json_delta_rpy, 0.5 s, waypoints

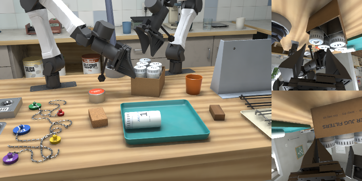R 276 8 84, 47 76 -45, -86 52 -1, 2. L 166 115 144, 15 -56 -81, 97 22 3, 66. Camera 1230 -277 426, -89 27 -38, 30 95 -1

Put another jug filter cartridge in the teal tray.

{"right": {"position": {"x": 0.1, "y": -0.2, "z": 0.0}, "rotation": {"roll": 0.0, "pitch": 0.0, "yaw": -0.1}, "grip": 0.00}, "left": {"position": {"x": 0.8, "y": -13.9, "z": -44.4}, "rotation": {"roll": -0.9, "pitch": 1.3, "yaw": 1.9}}}
